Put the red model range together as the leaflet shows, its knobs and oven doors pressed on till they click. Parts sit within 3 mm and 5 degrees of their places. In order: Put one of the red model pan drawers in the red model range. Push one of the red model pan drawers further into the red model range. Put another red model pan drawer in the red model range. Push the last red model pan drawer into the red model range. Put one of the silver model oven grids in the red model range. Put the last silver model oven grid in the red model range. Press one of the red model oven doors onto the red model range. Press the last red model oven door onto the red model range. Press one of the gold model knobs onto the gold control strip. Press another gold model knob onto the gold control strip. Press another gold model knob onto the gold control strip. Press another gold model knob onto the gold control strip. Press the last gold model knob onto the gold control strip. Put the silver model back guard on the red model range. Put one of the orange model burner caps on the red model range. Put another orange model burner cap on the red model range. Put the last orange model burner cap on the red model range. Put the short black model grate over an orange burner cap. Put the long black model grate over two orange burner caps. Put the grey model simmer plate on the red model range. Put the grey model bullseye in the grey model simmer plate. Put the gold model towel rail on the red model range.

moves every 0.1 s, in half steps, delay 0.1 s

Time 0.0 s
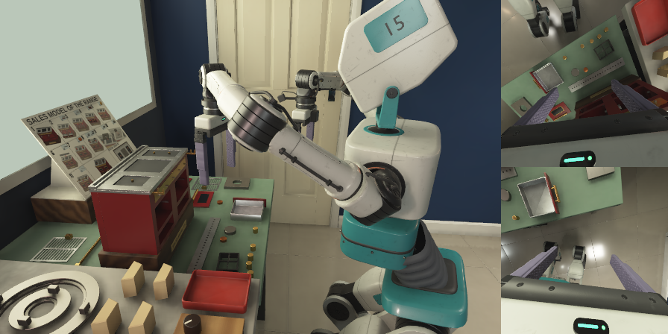C521 R548599528500600500548500588128e601543579 L478588465500600500452500412128e502533395

hold
R500494500 L500494500
R500482500e500482500 L500482500e500482500
R500466500e500464500 L500466500e500464500
R500454500e500456500 L500454500e500456500
R500448500e500456498 L500448500e502456502
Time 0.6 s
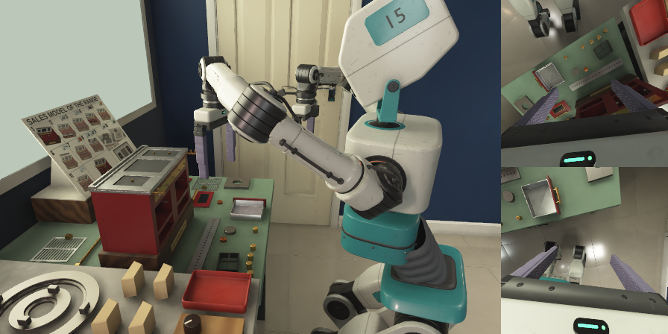C521 R548594528500600500548500588128e601539579 L478583465500600500452500412128e503529395

R500454500e500458500 L500456500e502458500
R500460500e500460500 L500460500e500460500
R500464500e500462500 L500462500e498462500
R500470500e500464502 L500470500e498464498
R500486500e500478502 L500486500e498476498
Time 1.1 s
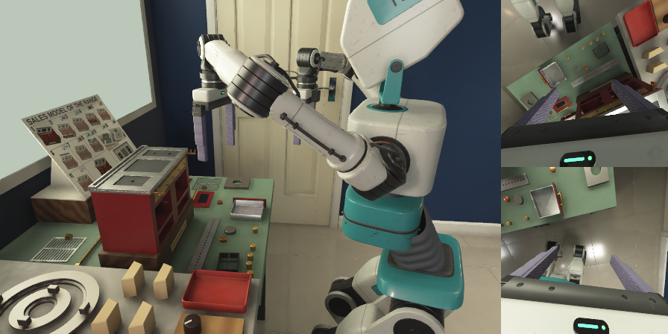C521 R548582528500600500547500588128e601528579 L478571465500600500452500412128e503517395

hold
hold
hold
hold
hold
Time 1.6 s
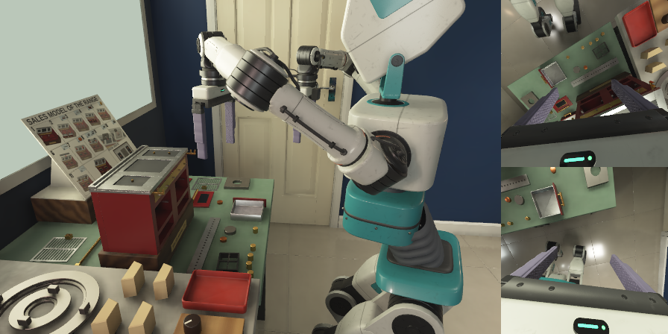C521 R548581528500600500548500588128e601525579 L478570465500600500452500412128e502514395

B492500500
B477500500
B462500500
B453500500
B451500500
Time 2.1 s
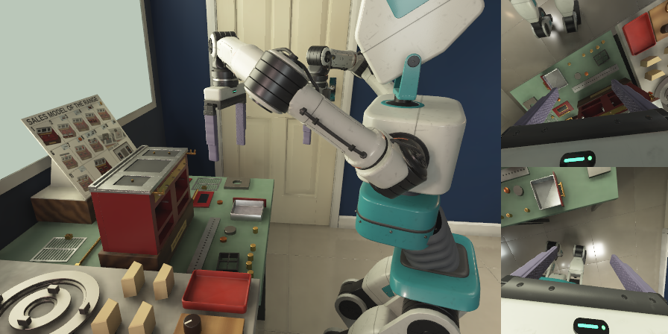C521 R558581522500600500548500588128e609525575 L488570459500600500452500412128e510514391

B455500501
B466500501
B483500500
B499500504
B509500516
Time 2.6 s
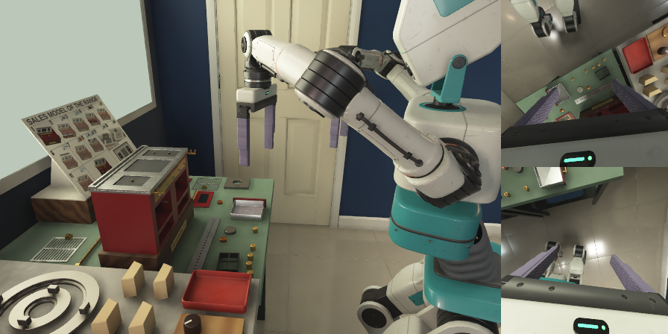C521 R574580513499600500547500588128e627525565 L504569450500600500453500412128e529514380

B515500531
L500500496 B520501545
R498500498 B525501556
B528502565
L498500498 B530502569
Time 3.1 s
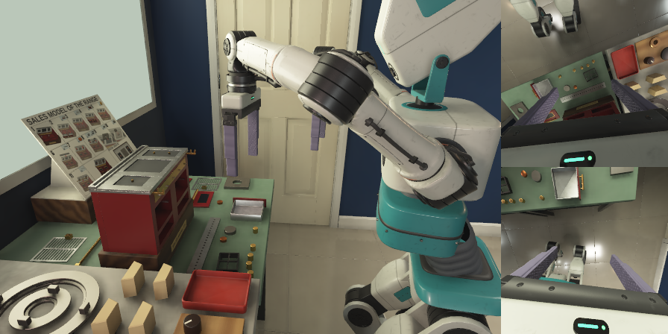C521 R553581508500600500533500594128e603525567 L494570435500600500467500406128e529514371

B530502569
B528502565
R500500500 B525502558
B521501548
L502500502 B515500536
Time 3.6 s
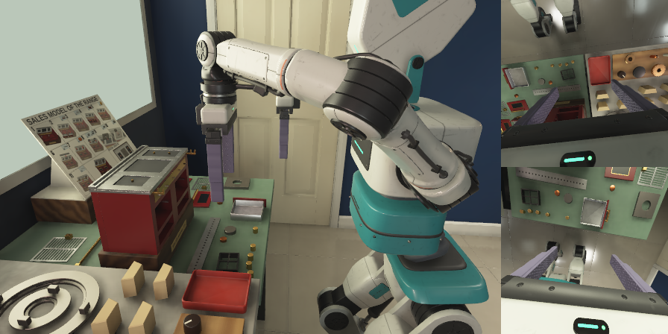C521 R524581492500600500509500600128e556525561 L485570407500600500491500400128e535514353

B509500521
R502500502 B506500507
R502500502 L500498502 B513500499
R500500502 B528500499
L494504502 B542500500
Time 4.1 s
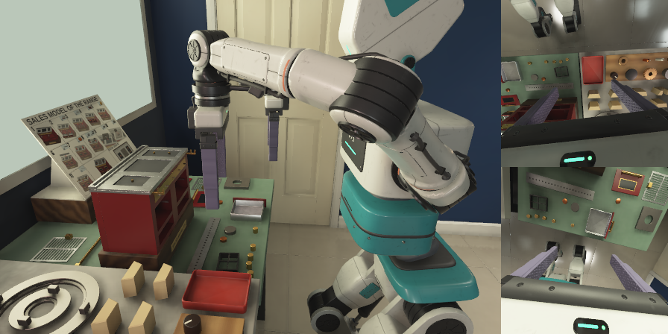C521 R516580489499600500504500600128e542525558 L481569401499600500496500400128e535514349

B550500501
B549500501
B540500501
B525500500
B509500497
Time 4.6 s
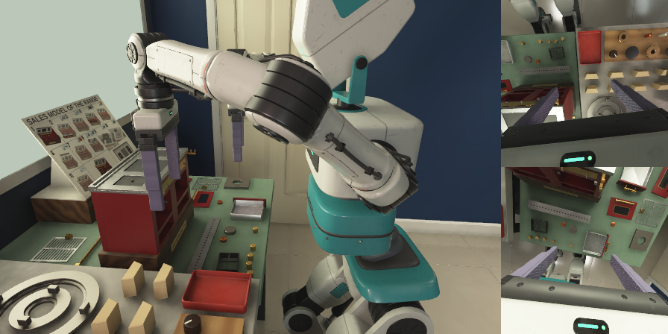C521 R490581489500600500503500600128e517525559 L456570402500600500497500400128e511514350

B505500486
B510500472
R498502504 B515500464
B513499469
B507500485
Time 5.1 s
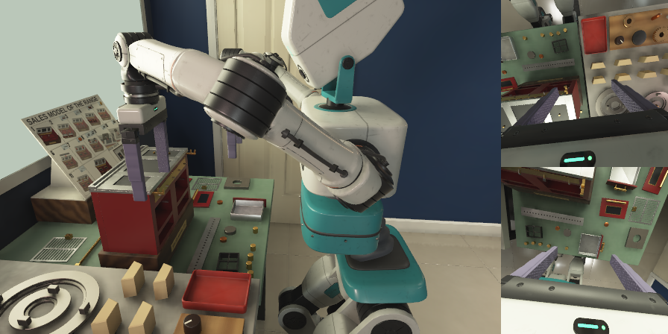C521 R489581497500600500512500599128e519525563 L446570413500600500488500401128e498514355

R502498496
hold
hold
hold
R500492502500508500500 L504486494500500502500
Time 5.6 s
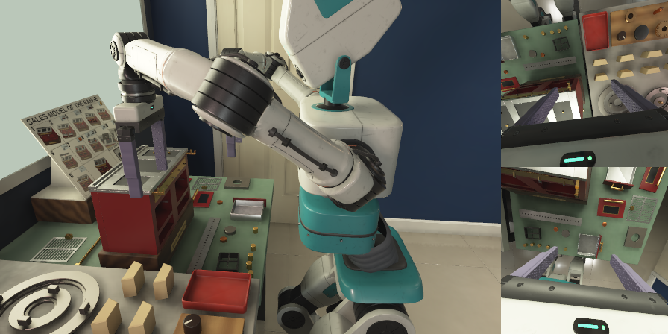C521 R489581498500600500513500599128e520525565 L445570414500600500487500401128e494514358

R502484502498520500500 L509474483500500504500
R507490511496536500500 L527482456501500508500
R511504521496550500500 L547500427503500512500
R516526525496558500500 L556520412503500514500
R518546531494562500500e542522537 L556534410501500512500e571548401
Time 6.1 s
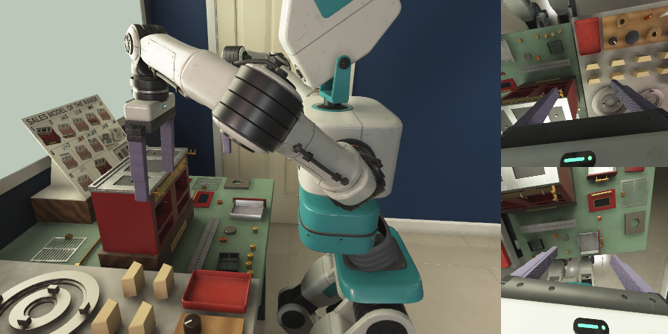C521 R490580501499600497544503590128e524525567 L453567402492600502487501401128e501516346

R517564537494564498500e545530541 L556542416499500510500
R519574537494564496500e545538541 L551542423499500510500
R521582538494562496500 L536534442501500508500
R519588537494562496500 L523522463502500506500
R520596535494564496500 L509510485
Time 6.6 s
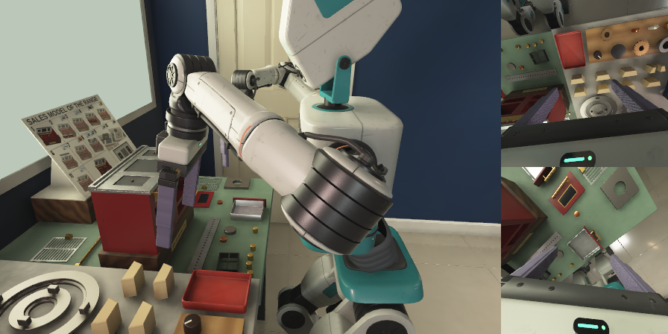C521 R496600511499600492587505548128e536535578 L465577383481598504486501401128e519533323

R518598531494564494500 L502504496
R514596525494560494500
R511588519494554496500
R507566509496540496500e516522507
R504540502498524498500e502508500
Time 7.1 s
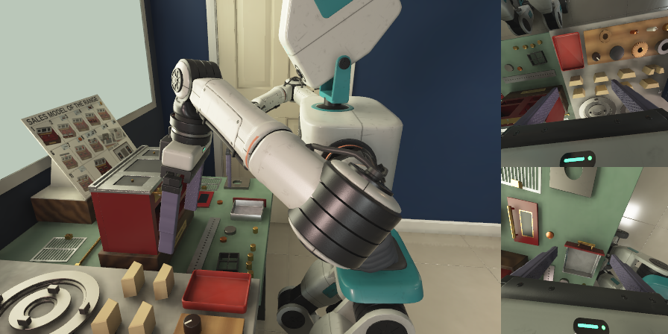C521 R500626518498599486600501494128e547550585 L466578382480598503487501401128e521536321

R500516500500510500500e500502500
hold
R500500500500500500500
hold
R498502500
R498508498
R498518496
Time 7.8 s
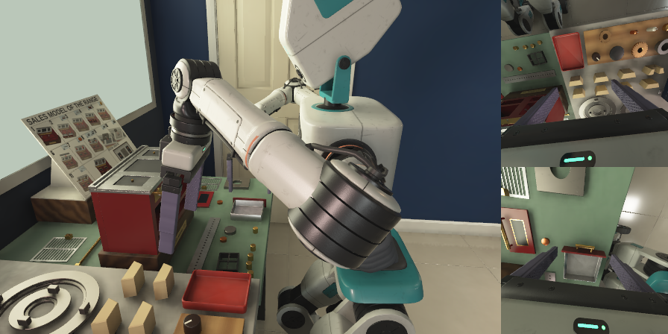C521 R500629518498599486599500486128e547551585 L466578381481598503487500401128e521536321

R498532494
R498540494
R500540494
R500534494
R498524496
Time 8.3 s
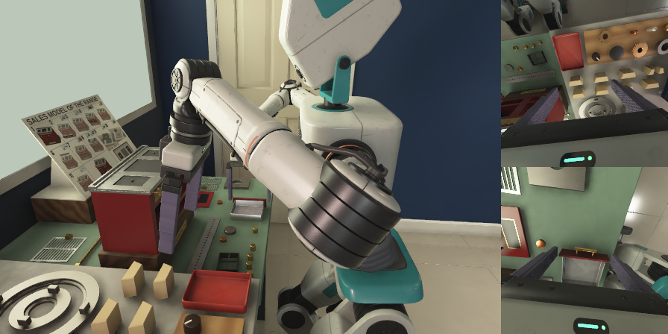C521 R499638516498599486599500487128e543552585 L466578381481598503487500401128e521536321

R498514500
hold
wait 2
R500500500500500500460
R500500500500500500460
R500500500500500500460
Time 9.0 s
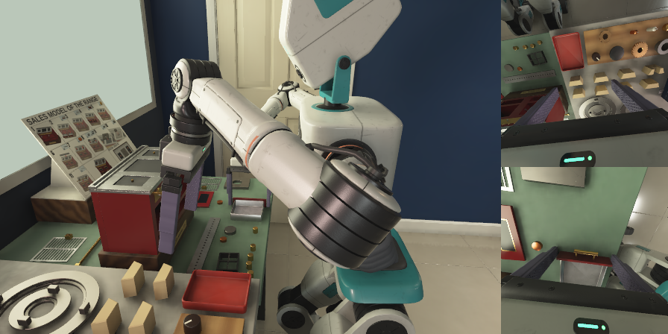C521 R499641516498599486599500487128e542553584 L466578381481598503487500401128e521536321

hold
R500500500500500500460
R500500500500500500490
R500500500500500500490
R500500500500500500490
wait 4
R500492500
R500480500
R500464498
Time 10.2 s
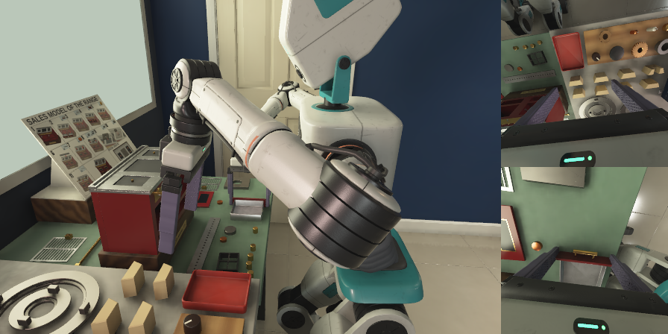C521 R499641516498599486599500487121e542553584 L466578381481598503487500401128e521536321

R500448496500504500500
R499440484502526498500e490470493
R498438468502550498500e473460484
R495450450504562498500
R495464433502566498500
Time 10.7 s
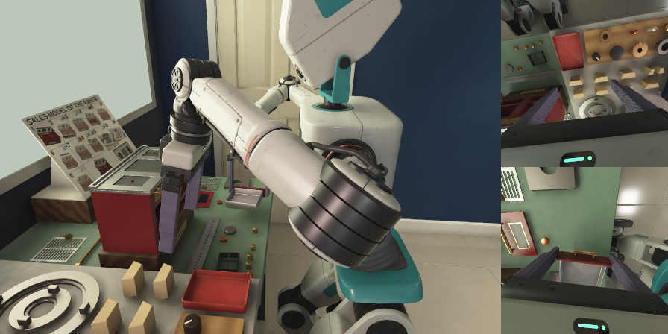C521 R499627512496599488594500467121e540547583 L466578382481598503487500401128e521536321

R491476425502568498500
R489484423500568500500
R485488421498566502500e417456422
R481492421498566502500e423458419
R475494424498568502500e432468413
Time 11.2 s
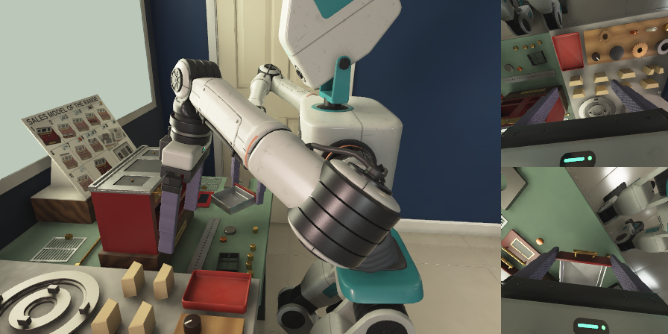C521 R496621492491600495556501417121e517534566 L466578382481598503487500401128e521536322

R469498432498568504500e443476418
R456498445498568506500 L500498500
R445500458498562506500
R441498480498540506500
R444498500498518504500
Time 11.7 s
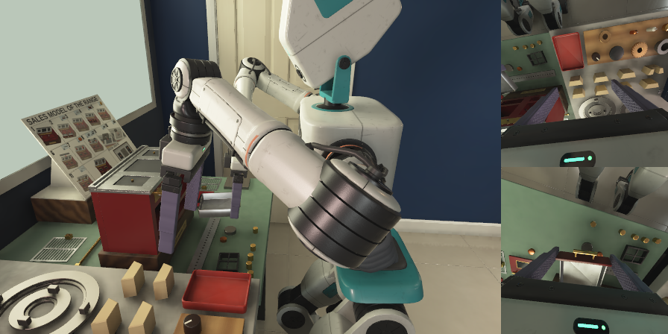C521 R486620475488599501496501400121e501528544 L466578381481598503487500401128e521536322

R457496507
R474498504
R488498501
hold
hold
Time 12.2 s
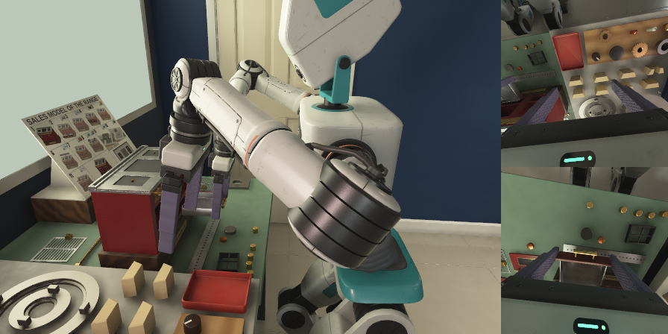C521 R476620475487599501488500401121e500530544 L466578381481598503487500401128e521536321

hold
R498498500
R496498500502502502500
R494498500
R492498499
R490498501
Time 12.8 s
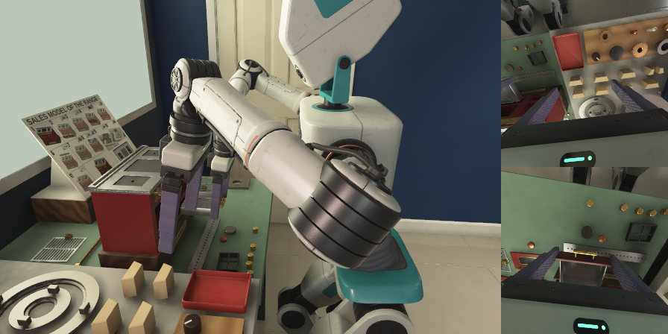C521 R475620475486599502487501401121e500529543 L466578381481598503487500401128e521536321

R488498501
R488500501
R490500501
R490498501
R490498501
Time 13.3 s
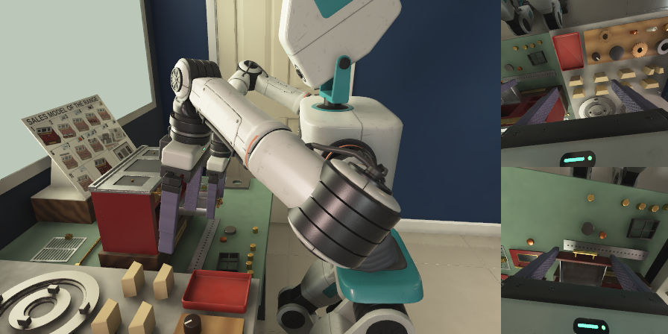C521 R472620476486599502487501401121e500530543 L466578381481598503487500401128e521536321

R492498501
hold
R498498500
hold
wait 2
R492500501
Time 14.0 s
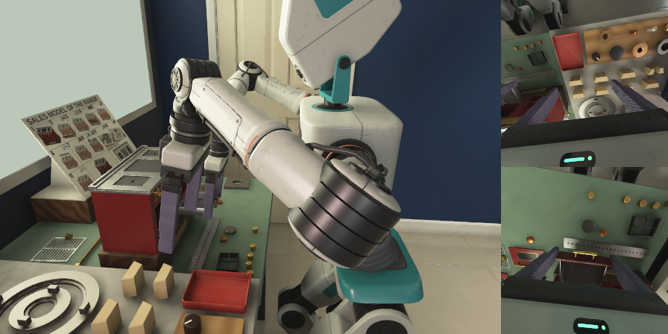C521 R471620476486599502487501401121e499531543 L466578381481598503487500401128e521536321

R482500503
R468500504498500500500
R460498505
R462498505e496502494
R470500504
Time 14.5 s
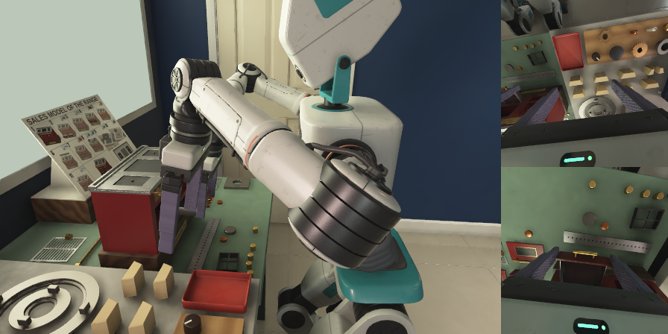C521 R464620477486599501487500401121e499532543 L466578381481598503487500401128e521536321

R480500503
R488500501
hold
R498498500
hold
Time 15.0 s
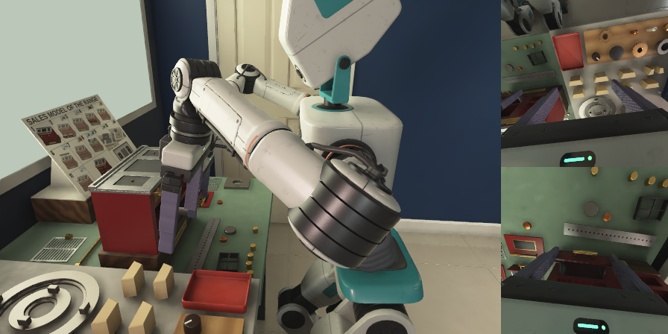C521 R459620477486599502487500401121e498533542 L466578381481598503487500401128e521536321

hold
R500500500500498500510
hold
R500500500500500500500
hold
hold
